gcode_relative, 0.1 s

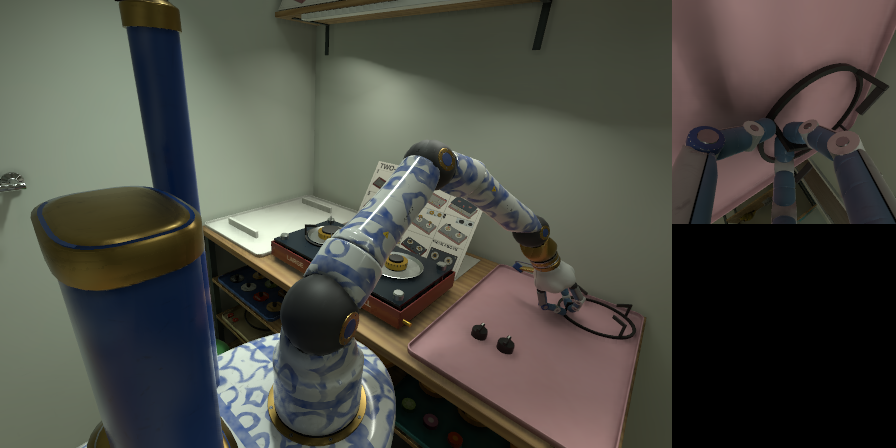R 706 -224 35, 42 -42 -80, 58 -56 60, 4, tips 0 -17 145, 7 4 145, -4 3 145. Base. Camera -220 -291 527, 67 64 -38, 70 -71 4

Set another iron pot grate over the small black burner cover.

G91 G1 X0.5 Y0.1 Z8.9 A0.0 B0.0 C0.0 S0.0
